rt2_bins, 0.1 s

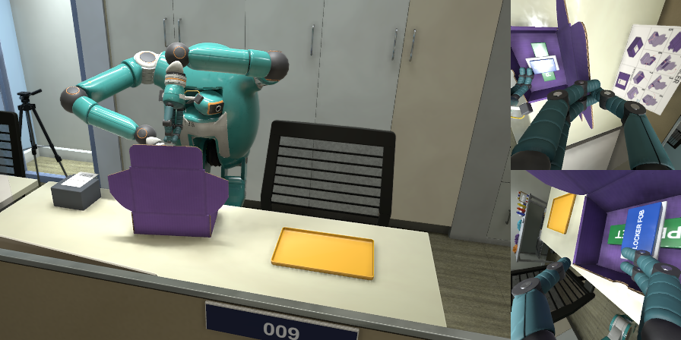R 463 38 103, 33 72 -61, 30 -70 -65, 74, tips 0 -46 145, 12 45 147, -12 45 147. L 611 37 329, 43 -1 -90, 90 0 43, 0, tips 0 2 143, 12 -2 145, -12 -2 145. Base. Camera 1747 442 762, -90 -13 -41, -15 99 2

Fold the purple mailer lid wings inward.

0 128 128 128 128 128 128 106 128 128 128 128 128 128 128 128 128 128 128 128 128 128 128 255 128 131 131 128 125 130 128 124 130 128 128 128
